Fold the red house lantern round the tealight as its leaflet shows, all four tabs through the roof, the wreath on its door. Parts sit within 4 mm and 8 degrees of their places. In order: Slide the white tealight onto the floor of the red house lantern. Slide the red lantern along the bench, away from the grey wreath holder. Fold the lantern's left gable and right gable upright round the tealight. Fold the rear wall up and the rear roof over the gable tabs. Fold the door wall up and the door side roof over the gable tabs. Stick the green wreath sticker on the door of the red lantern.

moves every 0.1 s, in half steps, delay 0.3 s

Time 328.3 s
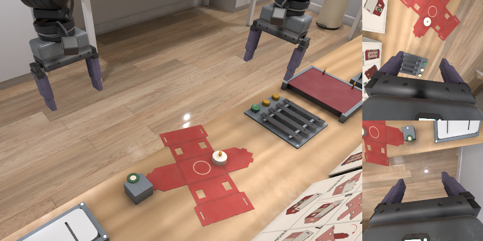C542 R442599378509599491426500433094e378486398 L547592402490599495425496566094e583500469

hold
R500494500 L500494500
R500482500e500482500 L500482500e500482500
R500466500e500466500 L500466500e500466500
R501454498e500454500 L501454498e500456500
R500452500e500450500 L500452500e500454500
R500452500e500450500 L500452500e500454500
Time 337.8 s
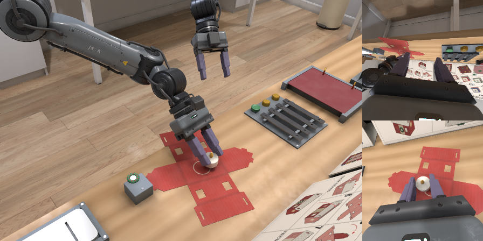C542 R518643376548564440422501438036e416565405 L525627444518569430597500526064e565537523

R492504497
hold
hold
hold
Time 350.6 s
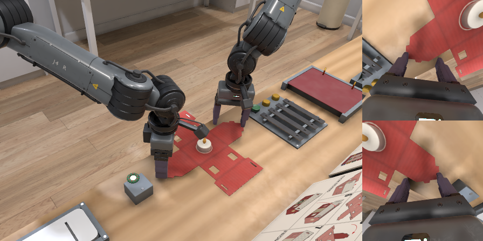C542 R488649378500600502492502400070e410563391 L535649419498600501400498507070e577527454

hold
hold
hold
R506488506501498492500 L491484490490494511500
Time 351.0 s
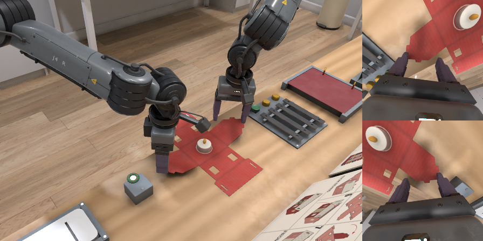C542 R489645379500600502492502400070e409564394 L535645418498600501400498507070e579525454

R511474510501500484500 L486468485484486522500
R514474515501502479500 L484466484483480524500
R514478515499502478500 L485470482486478523500
R514480515499504478500 L484472480488476521500
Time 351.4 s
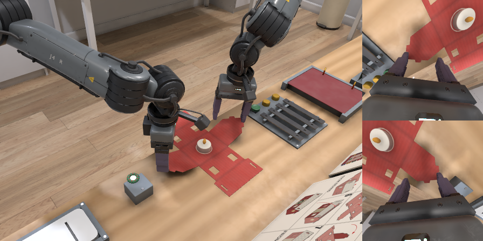C542 R489643379504600502492502400070e408564394 L534643417493600496400493503070e580524456

R516482514499508478500 L484472480488474521500
R516486514498510480500 L484476480491474520500
R516488514498512482500 L486480480495474521500
R517490512498512482500 L488480481495474521500
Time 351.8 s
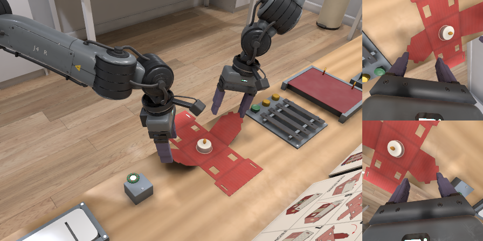C542 R492638381519598500488502401070e399562392 L531636414479596484404477487070e586522467

R518490510498512482500e477490498 L489482482495474520500
R518490510498516482500 L491484484497474520500
R519492513496518482500 L491484482498474523500
R519494511494520481500 L491486482497476522500
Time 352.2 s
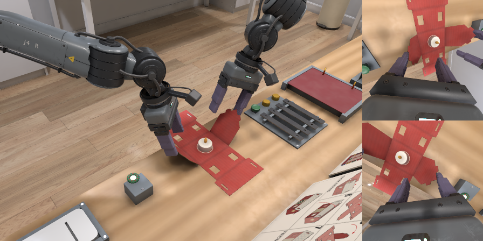C542 R496636384532595496479502402070e393559390 L528632409469591474413461470070e587522474

R521494512493522483500e501500492 L491486484495480520500
R523494512493524483500e513502487 L491486484495484520500
R524494510491526482500e519506500 L490488486493488519500
R525496508491528484500e526512517 L488490485492492518500
